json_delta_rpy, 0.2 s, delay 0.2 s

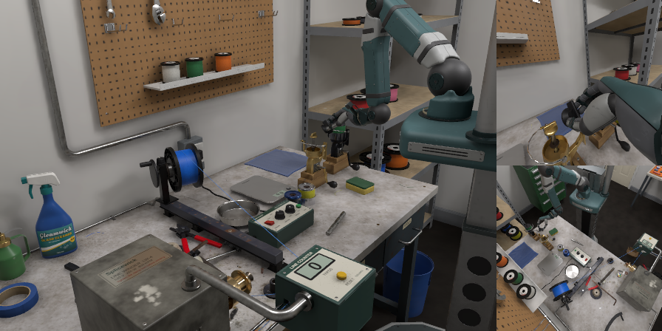R 484 -199 1049, 78 11 -61, 32 -92 23, 20, tips 16 27 124, 21 62 125, 4 62 125. Base. Camera -92 1358 1546, 48 -79 -37, -86 -51 -3

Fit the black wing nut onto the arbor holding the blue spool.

{"arm": {"position": {"x": 27.3, "y": 34.9, "z": 12.8}, "rotation": {"roll": 3.5, "pitch": -3.5, "yaw": 3.8}, "grip": 0.05}}
